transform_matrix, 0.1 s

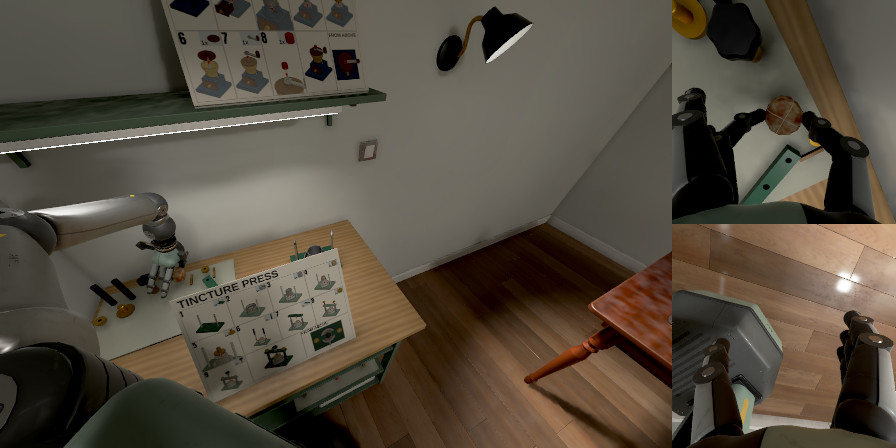R 67 -350 461, 9 -13 -99, -43 -90 8, 126, tips 0 -75 145, 23 74 147, 0 74 147, -23 74 147. L 399 746 928, -4 27 -96, 98 19 1, 40, tips 0 30 145, 23 -89 139, 0 -28 146, -23 -90 139. Base. Head 20 41. Camera 131 32 1585, 71 26 -65, 35 -94 0
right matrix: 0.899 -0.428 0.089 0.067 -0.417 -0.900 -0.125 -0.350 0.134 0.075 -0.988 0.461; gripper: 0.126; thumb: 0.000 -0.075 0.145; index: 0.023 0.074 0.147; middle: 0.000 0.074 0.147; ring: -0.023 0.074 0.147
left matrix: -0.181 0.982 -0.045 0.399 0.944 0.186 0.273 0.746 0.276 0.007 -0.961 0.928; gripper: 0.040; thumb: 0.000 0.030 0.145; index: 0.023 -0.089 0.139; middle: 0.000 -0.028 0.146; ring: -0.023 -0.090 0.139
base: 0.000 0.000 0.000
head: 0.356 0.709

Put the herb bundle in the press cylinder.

left matrix: -0.056 0.998 -0.009 0.418 0.952 0.056 0.302 0.709 0.302 0.008 -0.953 0.951; gripper: 0.025; thumb: 0.000 0.024 0.144; index: 0.023 -0.086 0.141; middle: 0.000 -0.021 0.145; ring: -0.023 -0.089 0.140
